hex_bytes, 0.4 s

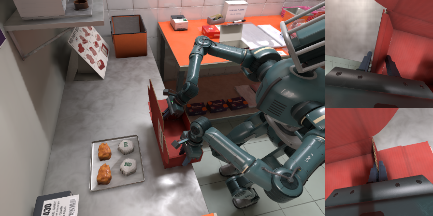R 26 749 675, -58 81 -10, -21 -3 98, 3. L 114 753 442, -20 98 -5, -23 0 97, 40. Base. Camera 1588, 2 71 70, 100 -3 0

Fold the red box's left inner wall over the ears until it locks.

800800800800800800FFF7FD7A88778088037F8FEE800800800
